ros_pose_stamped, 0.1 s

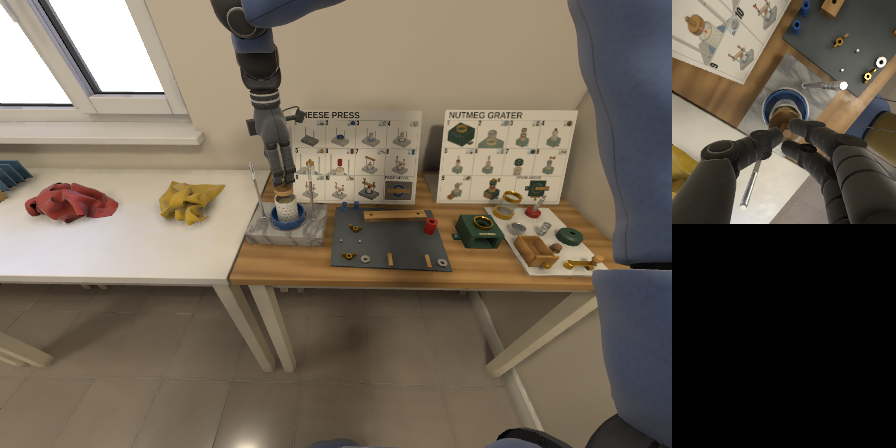R 709 77 1006, 1 0 -100, -92 -38 -1, 1, tips 0 -13 176, 15 15 179, -15 7 176. Base. Head -6 42. Camera 139 -11 1350, 73 -8 -68, -11 -99 0
pose: {position: {x: 0.7092, y: 0.0766, z: 1.0058}, orientation: {x: -0.831, y: 0.556, z: -0.004, w: 0.003}}
gripper: {position: 0.0013}
thumb: {thumb_x: 0.0000, thumb_y: -0.0127, thumb_z: 0.1762}
index: {index_x: 0.0152, index_y: 0.0148, index_z: 0.1785}
middle: {middle_x: -0.0152, middle_y: 0.0075, middle_z: 0.1763}
base: {forward: 0.0000, left: 0.0000, turn_left: 0.000}
head: {pan: -0.106, tilt: 0.738}

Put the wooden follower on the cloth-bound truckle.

pose: {position: {x: 0.7097, y: 0.0765, z: 1.0054}, orientation: {x: -0.831, y: 0.556, z: -0.002, w: 0.000}}
gripper: {position: 0.0001}
thumb: {thumb_x: 0.0000, thumb_y: -0.0082, thumb_z: 0.1749}
index: {index_x: 0.0152, index_y: 0.0084, index_z: 0.1765}
middle: {middle_x: -0.0152, middle_y: 0.0080, middle_z: 0.1763}
